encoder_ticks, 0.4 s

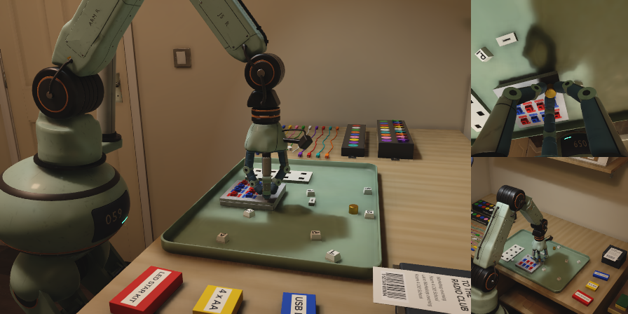R joints -4 24 112 -1 36 140, 436 27 47, 0 -1 -100, -71 -71 0, 14, tips 0 -13 146, 14 8 146, -13 8 146. Torso joints 258. Base. Camera 644 -768 352, -32 91 -27, 95 32 -4
2007,2320,3318,2031,2455,3638,14,0,-13,146,14,8,146,-13,8,146,258,0,0,2048

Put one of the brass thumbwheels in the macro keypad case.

2007,2320,3318,2031,2455,3638,12,0,-14,146,15,9,146,-14,9,146,258,0,0,2048
